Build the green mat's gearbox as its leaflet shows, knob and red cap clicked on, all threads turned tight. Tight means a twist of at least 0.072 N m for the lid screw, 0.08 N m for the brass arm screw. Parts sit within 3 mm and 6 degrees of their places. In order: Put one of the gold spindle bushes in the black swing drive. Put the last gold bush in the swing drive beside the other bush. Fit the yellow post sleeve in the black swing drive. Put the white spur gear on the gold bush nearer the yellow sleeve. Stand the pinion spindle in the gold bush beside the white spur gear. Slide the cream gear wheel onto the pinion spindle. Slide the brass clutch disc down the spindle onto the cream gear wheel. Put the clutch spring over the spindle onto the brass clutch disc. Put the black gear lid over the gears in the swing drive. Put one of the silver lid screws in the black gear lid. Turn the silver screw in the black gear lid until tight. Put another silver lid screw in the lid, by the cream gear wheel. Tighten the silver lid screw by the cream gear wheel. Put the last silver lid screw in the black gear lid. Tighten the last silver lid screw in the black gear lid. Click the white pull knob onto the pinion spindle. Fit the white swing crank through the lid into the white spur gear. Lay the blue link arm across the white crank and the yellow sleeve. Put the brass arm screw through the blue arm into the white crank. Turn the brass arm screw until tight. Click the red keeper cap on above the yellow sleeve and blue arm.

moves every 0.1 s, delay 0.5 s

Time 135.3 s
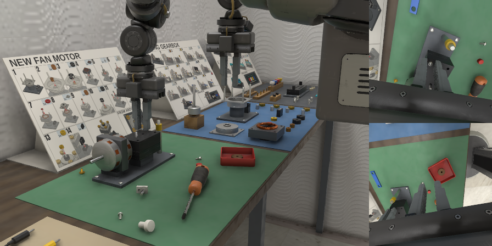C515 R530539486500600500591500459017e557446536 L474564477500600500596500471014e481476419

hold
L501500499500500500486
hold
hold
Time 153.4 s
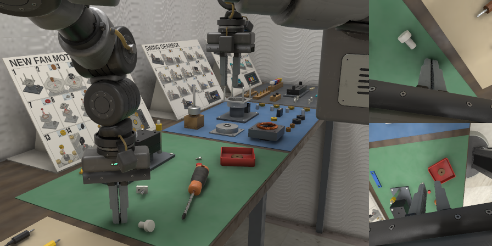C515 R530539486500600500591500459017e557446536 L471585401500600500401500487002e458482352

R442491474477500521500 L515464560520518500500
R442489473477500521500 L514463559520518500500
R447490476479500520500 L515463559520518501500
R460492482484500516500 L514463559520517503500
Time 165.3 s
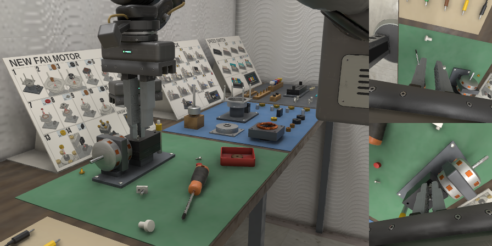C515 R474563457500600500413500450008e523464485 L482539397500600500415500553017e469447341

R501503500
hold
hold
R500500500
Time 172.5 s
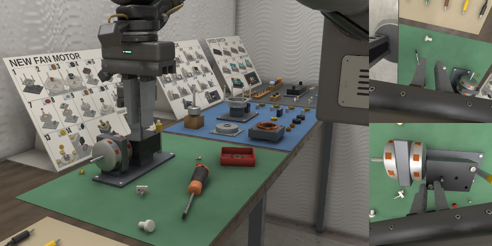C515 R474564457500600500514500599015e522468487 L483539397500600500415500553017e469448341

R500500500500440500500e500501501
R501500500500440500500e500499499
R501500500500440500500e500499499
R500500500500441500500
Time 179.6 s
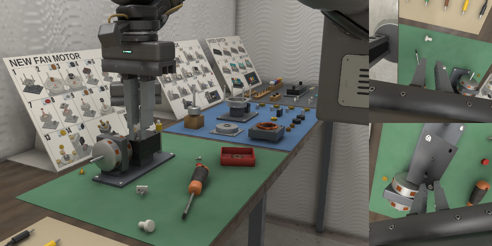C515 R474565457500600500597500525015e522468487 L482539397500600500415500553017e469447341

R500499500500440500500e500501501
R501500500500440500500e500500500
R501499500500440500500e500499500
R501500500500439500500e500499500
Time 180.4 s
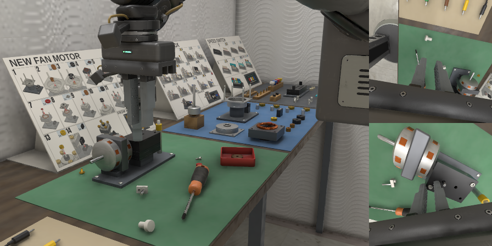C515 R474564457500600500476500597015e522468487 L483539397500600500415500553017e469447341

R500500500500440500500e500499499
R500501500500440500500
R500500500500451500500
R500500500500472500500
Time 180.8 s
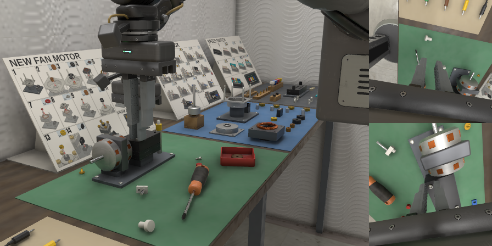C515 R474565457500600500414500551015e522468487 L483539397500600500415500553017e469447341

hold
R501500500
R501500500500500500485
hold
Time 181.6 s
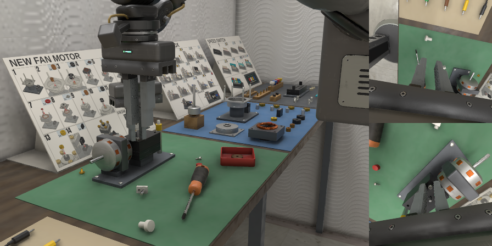C515 R474565457500600500412500453015e523465485 L483539397500600500415500553017e469447341

R500499500500551500500
R500500500500559500500
R500500500500559500500
R500500500500560500500
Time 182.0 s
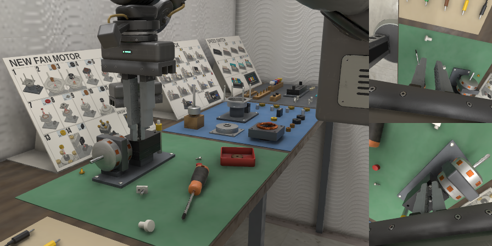C515 R474565457500600500412500453008e523465485 L482539397500600500415500553017e469447341

R501500500500560500500
R501500500500560501500
R501500500500560501500e500509507
R501500500499560500500e500502502
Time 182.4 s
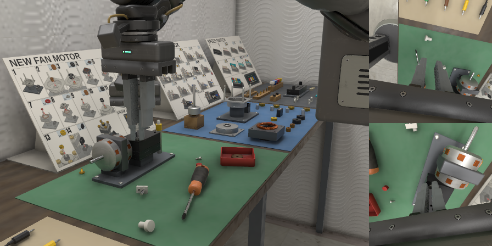C515 R474565457500600501400500506007e522469487 L482539397500600500415500553017e469447341

R501500500500560500500
R501500500500560500500e500500500
R501500500500561500500e500499500
R501500500500560500500e500498499
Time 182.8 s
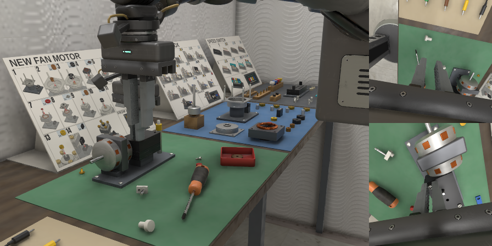C515 R474565457500600501433500574007e521475490 L482539397500600500415500553017e469447341

R501500500500560500500e500499499
R501500500500560500500e500500500
R501500500500560500500e500501500
R501500500500560500500e500501500
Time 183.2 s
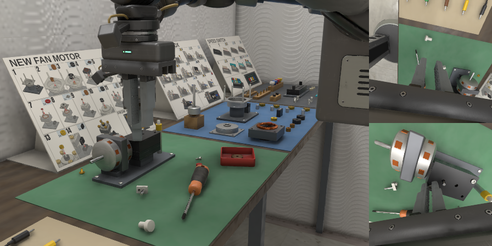C515 R474565457500600500505500600007e521476490 L482539397500600500415500553017e469448341

R501500500500560500500e500501500
R501500500500560500500e500499499
R501500500500560500500e500499499
R501500500500560500500e500501500
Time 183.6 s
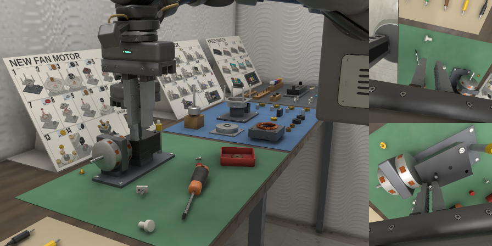C515 R474565457500600500574500567007e521476490 L482539397500600500415500553017e469447341

R500500500500561500500e500501500
R500500500500560500500e500501500
R500500500499560500500e500500501
R500500500500561500500e501499502
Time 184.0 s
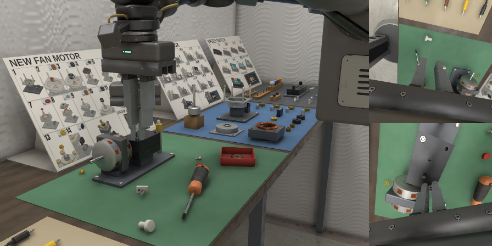C515 R474565457500600500600500495007e521476490 L482539397500600500415500553017e469447341

R500500500500560500500
R500500500500560500500
R500500500500548500500e500509505
R500500500500528500500
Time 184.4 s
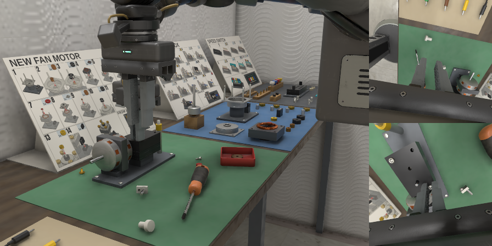C515 R474565457500600501568500427007e521476490 L482539397500600500415500553017e469447341

hold
hold
hold
R500500500500500501510
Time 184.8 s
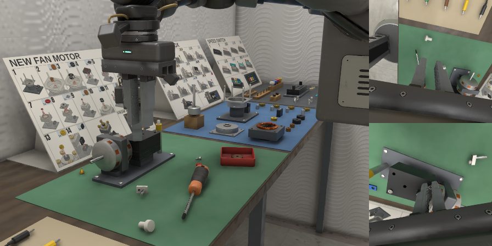C515 R474565457500600501496501400007e521478491 L482539397500600500415500553017e469448341

R500500500500500501507
hold
hold
R500500500500488500500
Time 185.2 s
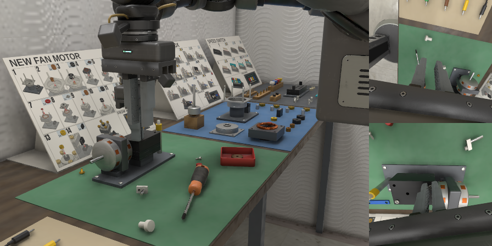C515 R474565457501600501472501404007e521479491 L483539397500600500415500553017e469447341

R501500500500467500500
R501499500500449500500
R501499500500442499500e501485494
R500499500500440499500
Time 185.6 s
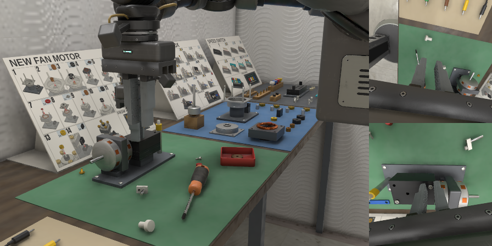C515 R474565457500600501472500404014e521479491 L483539397500600500415500553017e469448341

R500499500500440500500
R500500501500440500500
R500500501500440500500e502483492
R500500500500440500500e502488495
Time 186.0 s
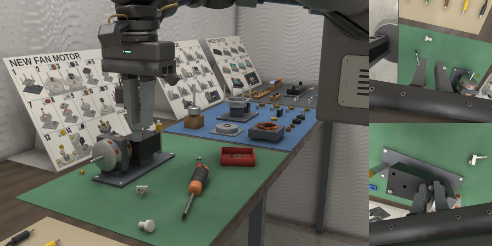C515 R474565457500600500516500401014e521477491 L483539397500600500415500553017e469447341

R500499500500440500500e501493497
R501499499500441500500e500499500
R500500501500441500500e500500500
R500500500500441500500e500501501
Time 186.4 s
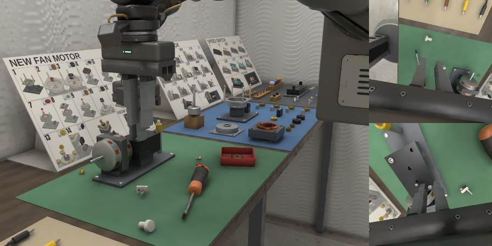C515 R474565457500600500581500441014e522471489 L482539397500600500415500553017e469447341

R500500501500440500500e500501501
R500499500500440500500e500499499
R501500500500439500500e500499499
R500500500500440500500e500499499
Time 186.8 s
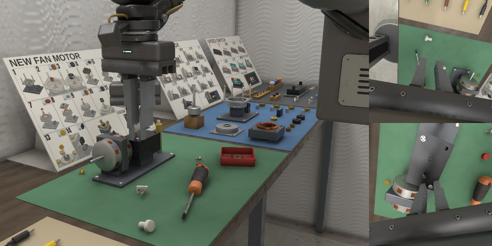C515 R474565457500600500599500515014e522468487 L482539397500600500415500553017e469447341

R500500500500440500500e500500500
R500500500500441500500e500501501
R501500500500440500500e500501501
R500500500500440500500e500501501
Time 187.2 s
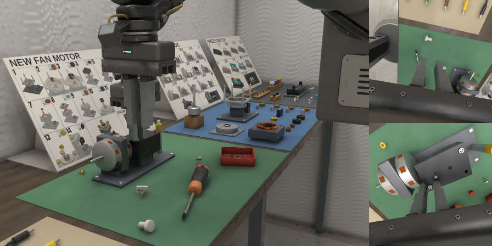C515 R474565457500600500559500580014e522468487 L483539397500600500415500553017e469447341

R500500500500439500500e500500500
R500500500500440500500e500500500
R501500500500440500500e500499500
R500500500500440500500e500499499
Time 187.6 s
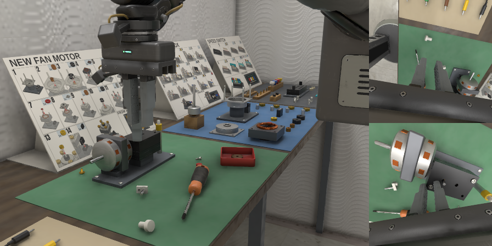C515 R474565457500600500486500599014e522468487 L483539397500600500415500553017e469447341

R500500501500440500500e500499499
R500500500500440500500e500501500
R500500500500440500500
R500500500500452500500
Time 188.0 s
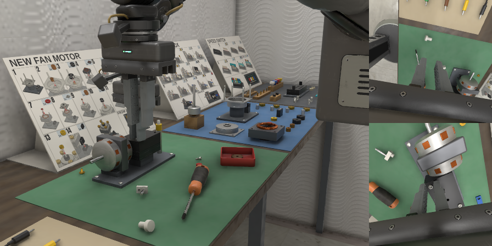C515 R474565457500600500420500560014e522468487 L483539397500600500415500553017e469447341

R500500500500472500500
hold
hold
R500500501500500500485
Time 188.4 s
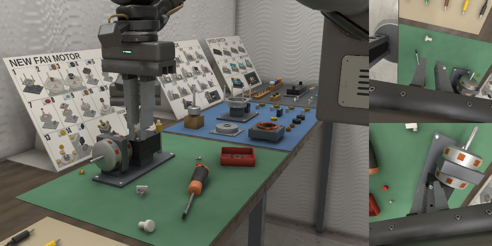C515 R474565457500600500401500486014e522468487 L483539397500600500415500553017e469448341

hold
R501500500
hold
hold
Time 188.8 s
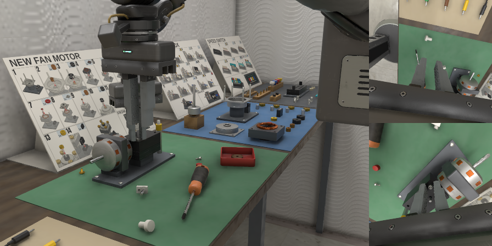C515 R474565457500600500411500454014e523466486 L483539397500600500415500553017e469448341

hold
R501500500500512500500
R501500500500533500500
R501500500500551500500
R501500500499558500500
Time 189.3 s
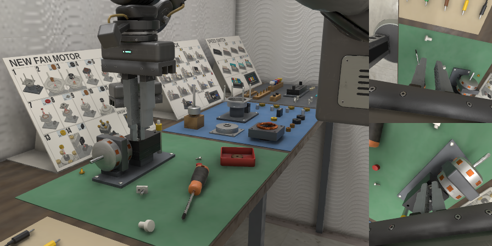C515 R474565457500600500411500454007e523466486 L482539397500600500415500553017e469448341

R501500500499560500500
R500500499500560500500
R500500499500560500500
R500500500500560500500
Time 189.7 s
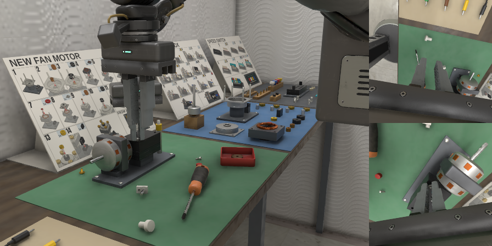C515 R474565457500600501403500477007e522467486 L482539397500600500415500553017e469448341

R500500500499560500500e500506505
R500500500500561500500e500503502
R500500500500561500500e500498499
R500500500500560500500
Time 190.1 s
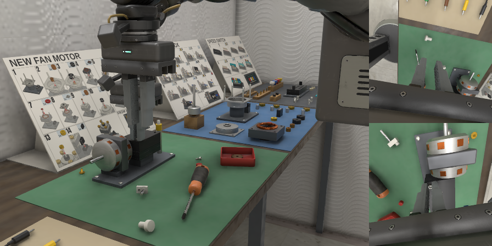C515 R474565457500600501415500552007e522473489 L482539397500600500415500553017e469448341

R500500500500559500500e500498499
R500500500500560500500e500498499
R500500500501560500500e500498498
R500500500501560500500e500500499
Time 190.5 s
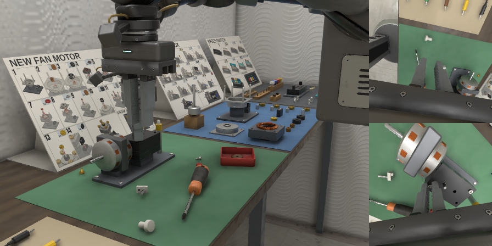C515 R474565457500600500477500597007e521476490 L483539397500600500415500553017e469447341

R500500500500560500500e500500500
R500500500500560500500e500500500
R500500500500560500500e500500500
R500500500500560500500e500500500
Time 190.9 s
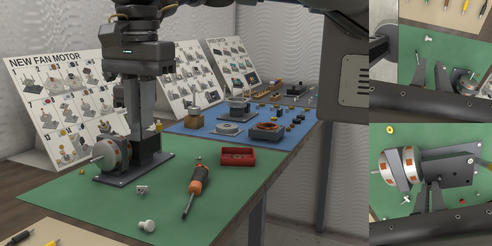C515 R474565457500600500552500586007e521476490 L483539397500600500415500553017e469447341

R500500501500560500500e500500500
R501500501500560500500e500499500
R501500501500560500500
R501500500500560500500e500501501
